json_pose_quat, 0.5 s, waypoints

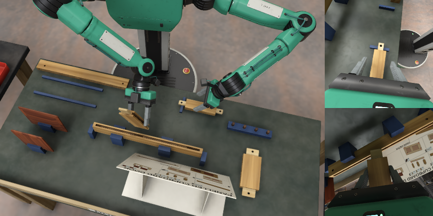R 609 36 169, 76 -2 -65, 26 92 29, 59. L 438 265 59, -4 -56 -83, -99 13 -4, 71. Base. Camera 1111 188 1244, -47 -6 -88, -11 99 -1
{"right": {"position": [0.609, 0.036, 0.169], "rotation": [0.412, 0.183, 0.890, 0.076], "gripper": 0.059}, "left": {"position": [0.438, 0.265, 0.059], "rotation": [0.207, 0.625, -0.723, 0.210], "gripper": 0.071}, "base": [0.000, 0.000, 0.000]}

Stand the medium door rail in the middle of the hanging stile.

{"right": {"position": [0.626, 0.036, 0.174], "rotation": [0.475, 0.080, 0.876, -0.024], "gripper": 0.049}}
